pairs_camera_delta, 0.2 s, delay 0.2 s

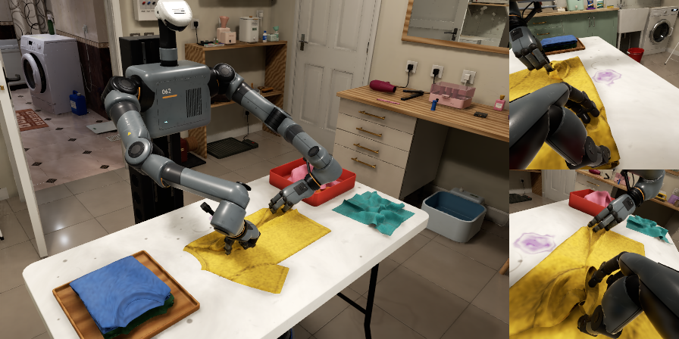R -53 230 1153, -26 74 62, 72 -27 64, 29, tips 17 15 124, 26 78 125, 6 44 75, -13 40 66. L 91 127 1378, -40 59 71, 73 -27 63, 48, tips 17 -15 124, 27 -80 125, 6 -79 124, -13 -40 67. Base. Camera 735, 4 -90 -43

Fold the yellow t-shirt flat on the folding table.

R: position x=+1 y=-1 z=-1 rotation rx=-0.5 ry=+0.2 rz=-0.5 grip=+2 thumb thumb_x=+0 thumb_y=-1 thumb_z=+0 index index_x=+0 index_y=+1 index_z=+0 middle middle_x=+0 middle_y=+0 middle_z=-1 ring ring_x=+0 ring_y=+0 ring_z=+0 | L: position x=+1 y=-1 z=-1 grip=+2 thumb thumb_x=+0 thumb_y=+1 thumb_z=+0 index index_x=+0 index_y=-1 index_z=+0 middle middle_x=+0 middle_y=+0 middle_z=+0 ring ring_x=+0 ring_y=+0 ring_z=+0 | base forward=+0 left=+0 turn_left=+0.0
